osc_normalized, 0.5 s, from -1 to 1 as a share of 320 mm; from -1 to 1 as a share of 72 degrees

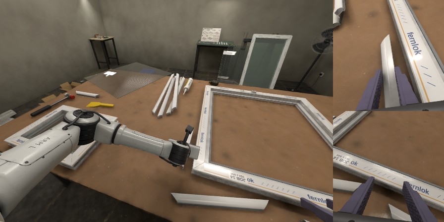R 406 -369 125, 69 18 -71, 25 -97 0, 64. L 575 49 31, 71 -4 -71, -5 -100 0, 29. Base. Head 17 38. Camera 153 26 572, 75 23 -61, 30 -96 0

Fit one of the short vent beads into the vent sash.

[0.000, 0.000, 0.000, 0.000, 0.000, 0.000, 0.00, -0.046, 0.240, 0.197, 0.004, 0.008, 0.005, 1.00, 0.000, 0.000, 0.000, 0.000, 0.000]
